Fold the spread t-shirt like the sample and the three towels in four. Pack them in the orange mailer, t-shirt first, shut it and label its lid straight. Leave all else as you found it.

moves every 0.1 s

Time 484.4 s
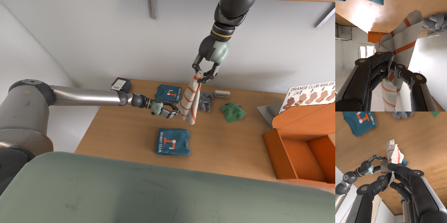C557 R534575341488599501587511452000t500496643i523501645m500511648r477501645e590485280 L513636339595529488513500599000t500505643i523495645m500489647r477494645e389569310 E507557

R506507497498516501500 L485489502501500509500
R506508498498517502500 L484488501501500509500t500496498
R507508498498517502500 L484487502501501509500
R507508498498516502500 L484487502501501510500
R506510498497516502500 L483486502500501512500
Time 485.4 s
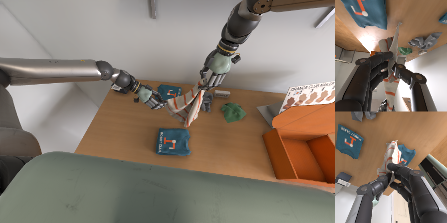C557 R541587341481598498538505408000t500496643i523501645m500511648r477501645e602495283 L492622342574566488513504599000t500505643i523495645m500489647r477495644e382544306 E507557

R506513498496515503500 L485481503499501514500
R505513498496516502500m500490496 L486481503499501514500
R505513498494515502500 L487480503499502515500
R504513497493514502500 L488480503498502516500
R504514497493513501500 L489479504498502517500
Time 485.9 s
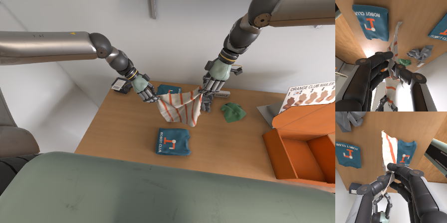C557 R543593340476597494513497401000t500496643i523501645m500511648r477501645e607503286 L484614344556582486513509599000t500505643i523495645m500489647r477495644e387530308 E507557

R504513497493512501500 L491480504498503516500
R503512497493512502500 L492480504498502515500e532469511
R502512497494511502500 L493481504498502514500
R502509497496508501500 L495484502498502511500
R501506497497506500500 L497489501499501508500
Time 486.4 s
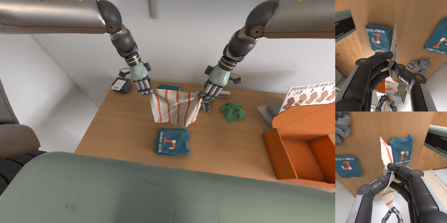C557 R544601339471595487490484402000t500496643i523501645m500511648r477501645e609509288 L478603347529594480513516598000t500505643i523495645m500489647r477495644e400516312 E507557

L498495500
L499498499500500502500
hold
hold
hold
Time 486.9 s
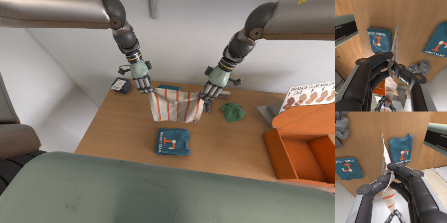C557 R544602339471595487487483402000t500496643i523501645m500511648r477501645e609510289 L477602347525595480512517598000t500505643i523495645m500489647r477495644e403514313 E507557

hold
hold
hold
hold
hold
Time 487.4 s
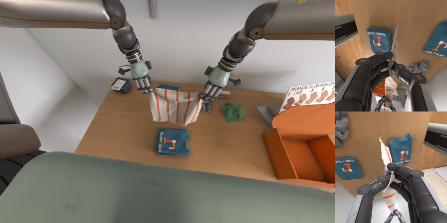C557 R544602339471595487487483402000t500496643i523501645m500511648r477501645e609510289 L477602347525595480512517598000t500505643i523495645m500489647r477495644e403514313 E507557

hold
hold
hold
hold
hold
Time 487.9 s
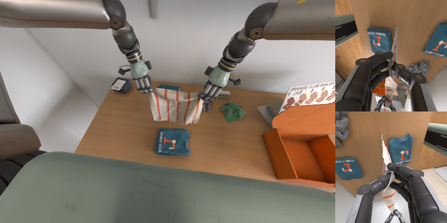C557 R544602339471595487487483402000t500496643i523501645m500511648r477501645e609510289 L477602347525595480512517598000t500505643i523495645m500489647r477495644e403514313 E507557

hold
hold
hold
hold
hold
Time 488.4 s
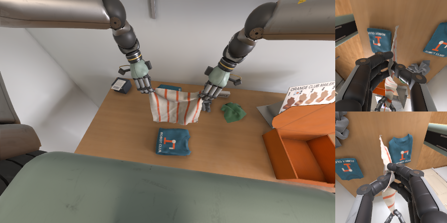C557 R544602339471595487487483402000t500496643i523501645m500511648r477501645e609510289 L477602347525595480512517598000t500505643i523495645m500489647r477495644e403514313 E507557

hold
hold
hold
hold
hold
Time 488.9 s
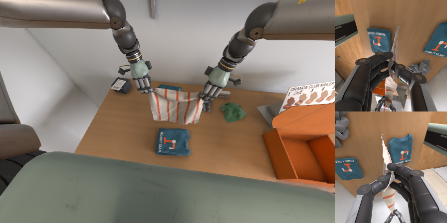C557 R544602339471595487487483402000t500496643i523501645m500511648r477501645e609510289 L477602347525595480512517598000t500505643i523495645m500489647r477495644e403514313 E507557

hold
hold
hold
hold
hold
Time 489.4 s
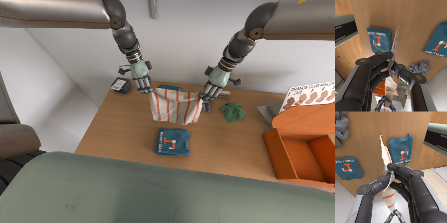C557 R544602339471595487487483402000t500496643i523501645m500511648r477501645e609510289 L477602347525595480512517598000t500505643i523495645m500489647r477495644e403514313 E507557

hold
hold
hold
hold
hold
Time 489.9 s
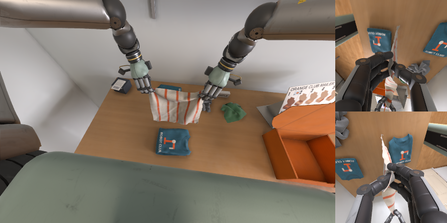C557 R544602339471595487487483402000t500496643i523501645m500511648r477501645e609510289 L477602347525595480512517598000t500505643i523495645m500489647r477495644e403514313 E507557

hold
hold
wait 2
R501505500500500499500 L499505500500500501500
R502512501500500498500 L499512502501501502500
R503518504501499496500 L499518505502501503500
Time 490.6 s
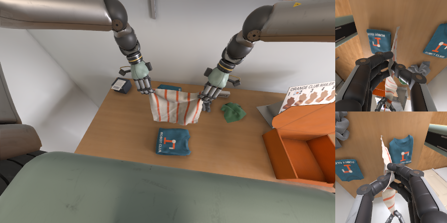C557 R545604339472595487487483402000t500496643i523501645m500511648r477501645e608511290 L477604348523595480513517598000t500505643i523495645m500489647r477495644e404515314 E507557

R504521507501499495500e487504512 L499521507502500504500
R504523510502500496500e488507513 L499523510503500503500
R502524513503500498500 L500524513504501502500
R502524516504500499500e496520513 L501524516504500501500
R503522519505500500500e497523513 L503522519504500500500
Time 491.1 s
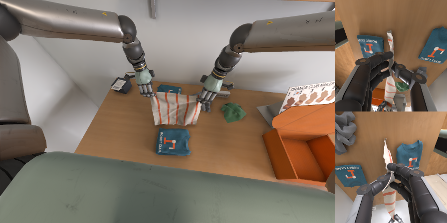C557 R547617346478597490487487402000t500496643i523501645m500511648r477501645e604516296 L477617355519597485513513598000t500505643i523495645m500489647r477495645e409519319 E507557

R503521521505500500500 L503521521505500499500
R502521522505500499500 L503521522505500499500
R502522521505500499500 L502522521505500499500
R502522520505500500500 L502522520505500499500
R502522519505500500500e495524510 L503522519505500499500
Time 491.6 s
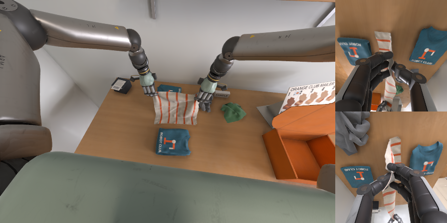C557 R548629357479598497487495401000t500496643i523501645m500511648r477501645e601525302 L478629366520598492513505599000t500505643i523495645m500489647r477495645e414527323 E507557

R503522519506500499500e494525510 L503522519505499500500
R503523518506500499500 L503522519506500500500e508521507
R502522519506500500500 L503523518506500499500e508524507
R502521517505500500500 L501521516505500499500
R501518515504501499500 L501518514504500499500
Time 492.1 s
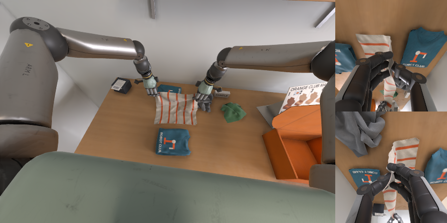C557 R550643369480598507488505401000t500496643i523501645m500511648r477501645e598536306 L480643378521598502513495599000t500505643i523495645m500489647r477495645e419537326 E507557

R501514511503500499500 L501514511504500500500
R502509507503500500500 L501510507503500500500
R501505502 L501504503
hold
hold
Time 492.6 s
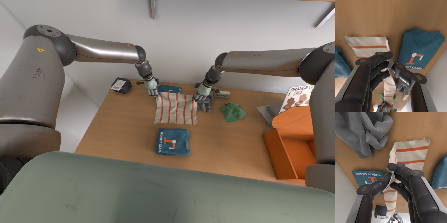C557 R550648373480597511487508401000t500496643i523501645m500511648r477501645e596540307 L481648382522597505513492599000t500505643i523495645m500489647r477495645e420540327 E507557

hold
hold
hold
L499499499
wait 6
R500499499
R500499498 L500499496
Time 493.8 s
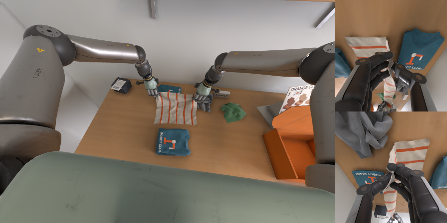C557 R550648373480597511487509401000t500496643i523501645m500511648r477501645e596540307 L480648382522597505513492599000t500505643i523495645m500489647r477495645e420540327 E507557

R501500495500500499500 L500500492501499501500
R501502492501500498500 L500502488
R501503490 L500503484501500501500
R501505488501500498500 L500505481501500502500
R501507487e506509498 L500507480502500502500
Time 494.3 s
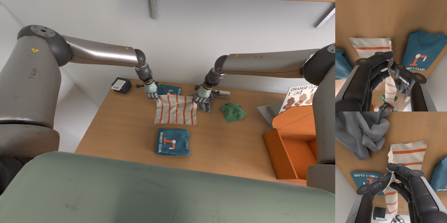C557 R551650370483598512487510401000t500496643i523501645m500511648r477501645e598539306 L481649376519598507513490599000t500505643i523495645m500489647r477495645e417540327 E507557

R500509486501500498500e507514498 L500510480
R500512485e506512498 L500512480501500501500
R501514485502500499500e505508498 L500514482502500501500
R500516485502500499500 L499515483
R500515485502501499500 L500515483502500500500
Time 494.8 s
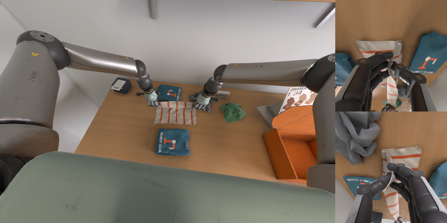C557 R551657362486598514488513402000t500496643i523501645m500511648r477501645e602545305 L480657366518598510513487598000t500505643i523495645m500489647r477495645e414543326 E507557

R500516485502501499500 L500517483502500501500e495518500
R500516486501500499500 L500516484502500501500e496520500
R500516486501500498500e503518498 L499516484502499501500
R500517487502500498500e504519497 L499516484502499502500
R500517487502500498500e502517498 L500516485
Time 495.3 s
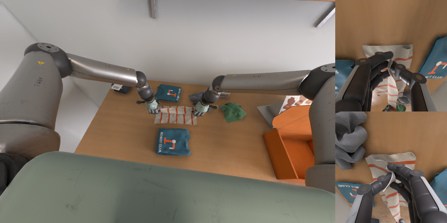C557 R551667355489598517487516402000t500496643i523501645m500511648r477502645e605552303 L480666358515598514512484598000t500505643i523495645m500489647r477495645e413551326 E507557

R500517487e499513500 L501518485501500501500
R500519487 L499519486501500501500
R499516490501500500500 L500516489
R499516490 L500516490
R500513491 L500514491
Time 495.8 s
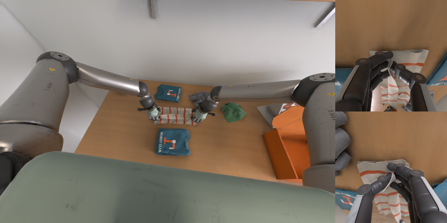C557 R551675350490598518488517402000t500496643i523501645m500511648r477501645e605558302 L480675352514598515512483598000t500505643i523495645m500489647r477495645e414557326 E507557

R500510494 L500510494
R500506496 L499507496
R500502498 L499502498
hold
L500499499
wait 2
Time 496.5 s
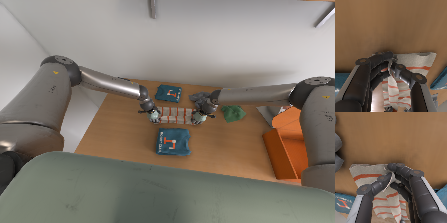C557 R551679348490598519488517402000t500496643i523501645m500511648r477501645e605560302 L480679350514598515512483598000t500505643i523495645m500489647r477495645e414559326 E507557

R500494502 L500494501
R500489505 L500489504
R501484507499500501500 L500484507499500499500
R501481510 L500481509
R500478513499500501500 L500478512499500499500
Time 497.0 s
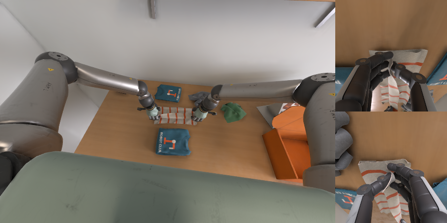C557 R551673352489598518487516402000t500496643i523501645m500511648r477501645e605557302 L480673353515598514512484598000t500505643i523495645m500489647r477495645e413556325 E507557

R500476514 L500476514499500499500
R500476514500500501500 L500476516499501499500
R500476515 L500476517499501499500
R500478516500500501500 L500478517499500499500e504486502
R500479517 L499479518499500499500
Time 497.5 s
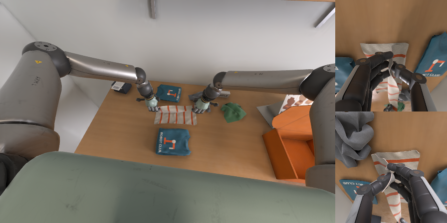C557 R551661360487598517487516402000t500496643i523501645m500511648r477502645e605550303 L480661363517598512513486598000t500505643i523495645m500489647r477495645e412549325 E507557

R500480518500500501500 L499479520499500499500
R501481519 L499480521498500499500
R501484521501499501500 L500481522
R500488522 L501484522499500499500
R500493521500500502500 L501489520
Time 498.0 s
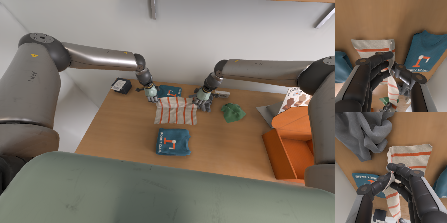C557 R551653372485597518488516402000t500496643i523501645m500511648r477502645e600547305 L480652375519598509513488598000t500505643i523495645m500489647r477495645e415544326 E507557

R501496520 L500492519500500499500
R500498517 L500495516
R500498512 L501497511
R500499505501500500500
R500499500
